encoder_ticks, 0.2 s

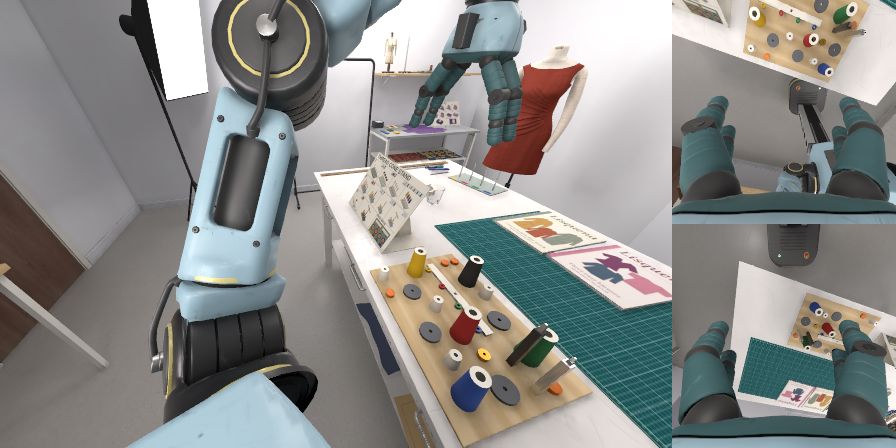R joints 162 18 -115 75 154 -111 -36, 338 -82 527, 0 0 -100, 0 100 0, 112, tips 19 -66 131, 19 66 131, -19 66 131, -19 -66 131. L joints 157 22 -146 52 -34 115 -78, 456 284 525, 0 0 -100, 0 -100 0, 112, tips 19 66 131, 19 -66 131, -19 -66 131, -19 66 131. Torso joints 725. Base. Head 57 34. Camera 99 74 594, 45 69 -56, 84 -54 0
3891,2252,736,2903,3803,784,1637,112,19,-66,131,19,66,131,-19,66,131,-19,-66,131,3836,2295,390,2637,1666,3360,1157,112,19,66,131,19,-66,131,-19,-66,131,-19,66,131,725,0,0,2048,2699,2439

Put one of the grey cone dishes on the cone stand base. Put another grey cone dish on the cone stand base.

3891,2253,736,2904,3803,784,1637,112,19,-66,131,19,66,131,-19,66,131,-19,-66,131,3836,2294,390,2637,1666,3360,1157,112,19,66,131,19,-66,131,-19,-66,131,-19,66,131,725,21,57,2014,2698,2439
